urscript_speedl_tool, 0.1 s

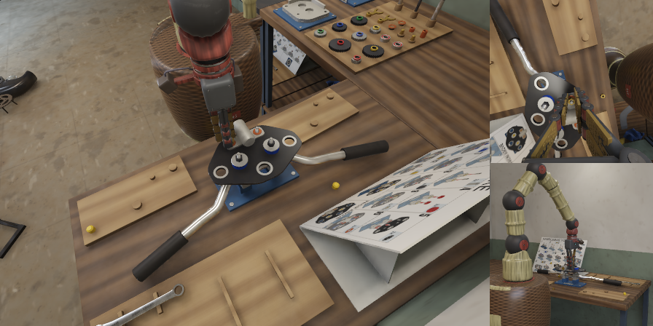R -72 433 377, 0 100 0, -27 0 96, 13. Camera 1422, -6 82 57, 100 7 0

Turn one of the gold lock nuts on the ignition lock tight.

speedl(in_tool([0.000, 0.000, 0.000, -0.01, 0.00, -0.06]), a=5)
rq_move(201)
